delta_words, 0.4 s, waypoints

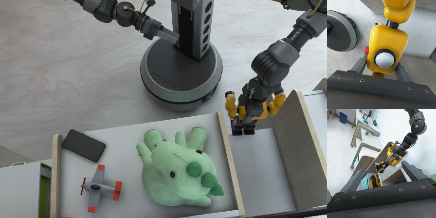R -28 917 685, 89 27 -38, -7 -72 -69, 110. L 227 1032 425, -12 99 1, 3 1 -100, 70. Camera 1280, -7 92 39, 100 8 0

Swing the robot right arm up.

R near 1 L right 4 down 15 near 85 tipnear 1 cw 15 close 10
